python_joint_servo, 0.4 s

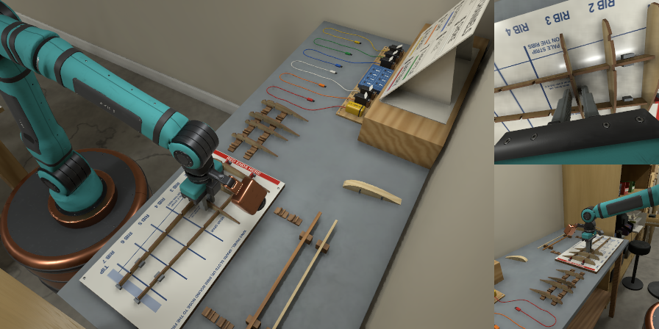R joints 12 6 104 0 70 7, 688 -135 35, 0 0 -100, 32 95 0, 20. Camera 953 -602 823, -19 60 -77, 97 26 -4
arm.servo_j([0.212, 0.107, 1.812, -0.001, 1.224, 0.117])
arm.gripper.move(0.020)

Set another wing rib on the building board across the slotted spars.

arm.servo_j([0.204, 0.098, 1.779, 0.000, 1.265, 0.125])
